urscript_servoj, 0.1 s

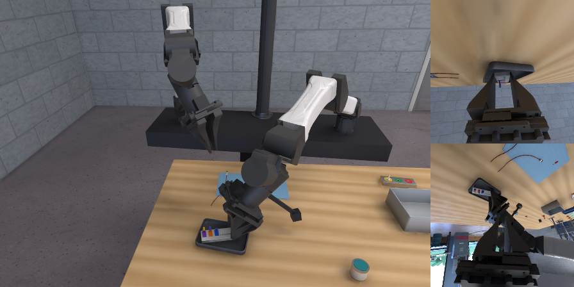R joints 17 20 83 47 68 -12, 471 -119 188, 34 50 -80, -61 76 21, 12. L joints 29 67 42 36 63 -34, 570 -51 18, 21 -64 -74, 95 31 -1, 31. Camera 1057 -3 535, -86 -16 -49, -17 99 -2
servoj([0.2905, 0.3505, 1.4428, 0.8137, 1.1820, -0.2086]) # right
rq_move(213) # right
servoj([0.5107, 1.1774, 0.7372, 0.6358, 1.0908, -0.5900]) # left
rq_move(150) # left

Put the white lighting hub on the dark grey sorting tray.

servoj([0.5107, 1.1775, 0.7429, 0.6223, 1.0901, -0.5900]) # left
rq_move(184) # left
